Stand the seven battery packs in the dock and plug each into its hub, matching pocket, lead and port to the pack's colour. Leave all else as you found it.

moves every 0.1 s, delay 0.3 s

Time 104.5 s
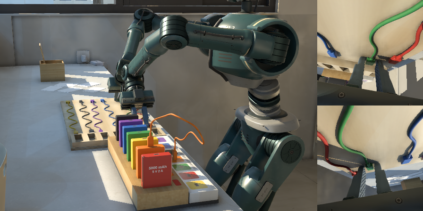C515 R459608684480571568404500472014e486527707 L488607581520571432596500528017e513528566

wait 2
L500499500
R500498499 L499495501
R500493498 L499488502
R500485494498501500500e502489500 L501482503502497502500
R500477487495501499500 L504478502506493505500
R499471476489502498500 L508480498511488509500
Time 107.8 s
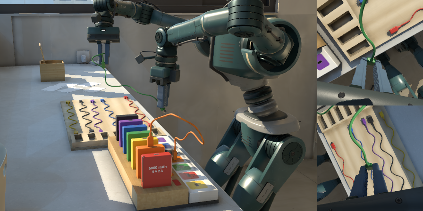C515 R453562616502594466400500495012e485519704 L505587570493600504545500589014e554515513

B501504574
B501504571
R500500500 L500500501 B501503567
B501503559
B501502548
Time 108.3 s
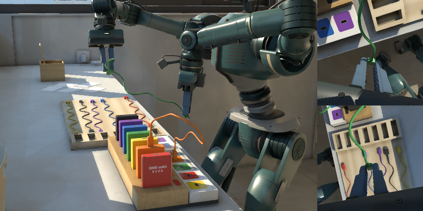C515 R462562581510594468405500470012e472519676 L524587550492600502522500598014e584515507

B501502533
B500501518
hold
hold
hold
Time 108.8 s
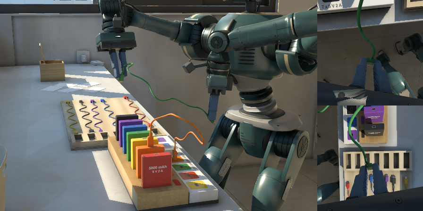C515 R474562558516594470412500453012e466519649 L541587538491600501504500600014e611515507

hold
hold
hold
R502501491498501499500 L498500492500499503500
R505502479495502498500 L494501483499497507500
R508504463492504497500 L490503468499494513500
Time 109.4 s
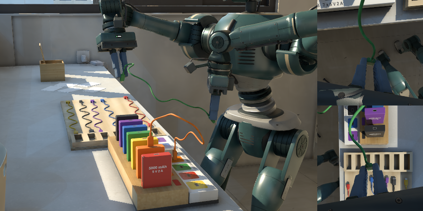C515 R474562558516594470411500453012e466519649 L540587539491600501504500600014e611515507

R511505450489506496500 L486503456498492519500
R513505441487507495500 L484503447497490523500
R514505438486507494500 L483502444497489524500e535520499
R514505437485507494500 L483501442497489524500e530518501
R513505438485507495500 L483501443497490524500
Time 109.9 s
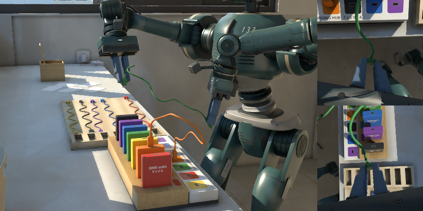C515 R477563544518590459409499458012e467522641 L537587526474597498496501600014e621520506

R511508444487507496500 L482504450498492521500
R509513453489506496500 L481506460498493517500
R506519468493504497500 L480510473498495510500
R503522483496502499500 L480512486499498505500
R501519492 L484510494
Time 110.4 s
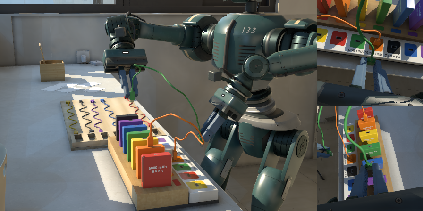C515 R485567512520575437405500470012e474530622 L528589497439578485477501597014e635530506

R501514496 L490507498
L496504499
R500502500
hold
hold
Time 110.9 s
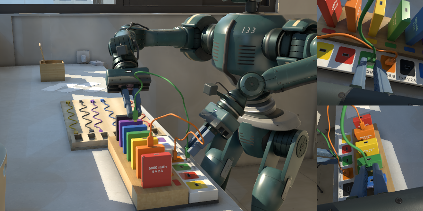C515 R487576502519570431404500473012e478537615 L520594489432571481473500596014e629534504

R502501494 L497500499
R505502487 L495501497500499500500e492498499
R507504483 L494503496e491498499
R506506484 L495505496e493500499
R504505490500499500500 L496504497e496500500
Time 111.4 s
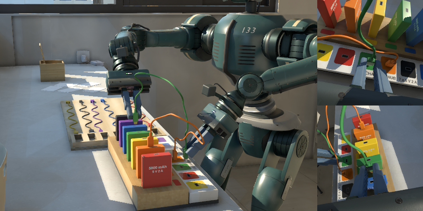C515 R487577501519570431404500473012e479538615 L519594488432571481473500596014e628534504

R502502495
R500502499 L499502500
R500503499 L500503500
R500506500 L500506500
R500507500 L500507500
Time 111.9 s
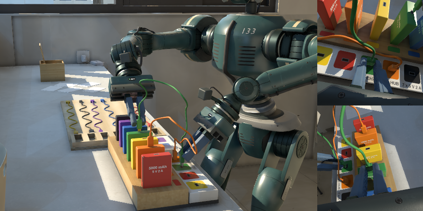C515 R490579495520570431404500472012e486540608 L517596487432571480473500596014e625533504

R500509500 L500509500
R500511500 L500511500
R500511500501500500500
L500508500501500499500
R500510500
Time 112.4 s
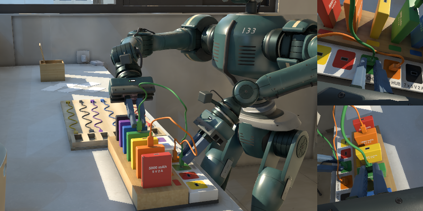C515 R490580495520569430404500472012e485541608 L517598487431570480473501596014e624535503

hold
hold
L499512500
L499517500
L499515500
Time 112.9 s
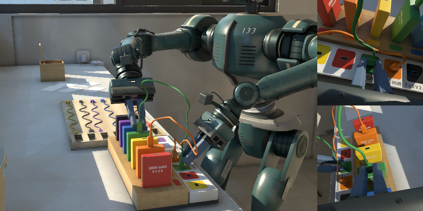C515 R490581495520568430404500473012e485542608 L517599487431570480472500596014e624535503

R500510500 L500514500
R500515500 L500508500
R500519499 L500502500
R500517500 L500500500
R499515501
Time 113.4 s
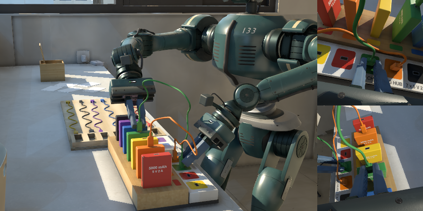C515 R490581495520568430404499473012e485542608 L517599487431569480472500596014e624536503

R499509501
R499503501
R499502501
hold
hold
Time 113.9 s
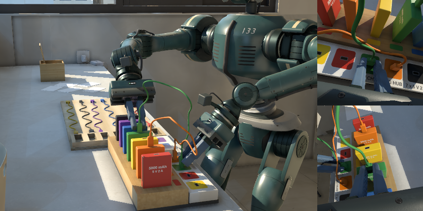C515 R490581495520569430404500472012e485542608 L517599487432571480473500596014e624535503

R500502501501500500515 L501500500500500500515
hold
hold
hold
R500499500
